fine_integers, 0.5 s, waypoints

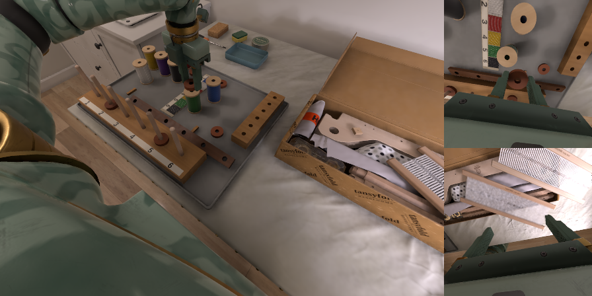R 537 -430 323, 0 0 -100, 0 -100 0, 110. L 485 362 148, 0 2 -100, -5 -100 -2, 38. Base. Head 36 57. Camera 194 42 463, 44 32 -84, 59 -80 0
53746,-43016,32304,-31413,-14,17,11000,48485,36207,14768,-31254,827,58,3830,0,0,0,6352,9977

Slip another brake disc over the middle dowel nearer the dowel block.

53733,-43025,32308,-31422,-13,-4,11000,33165,44188,18283,-31299,-164,145,3329,-9,8,2,6350,9974
